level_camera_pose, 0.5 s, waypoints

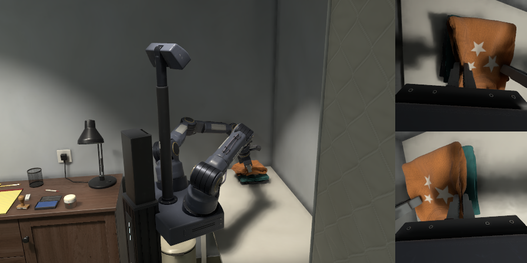R 288 848 2013, 28 91 32, 10 30 -95, 7. L 274 848 2137, 34 90 -26, 11 -31 -95, 7. Base. Camera 1702, -1 29 96, 100 3 0
R572712753528591532510530405007 L568712784534590474511469405007 B500500500

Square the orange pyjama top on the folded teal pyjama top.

R568716753527591532510531405005 L565716784534591474511469405008
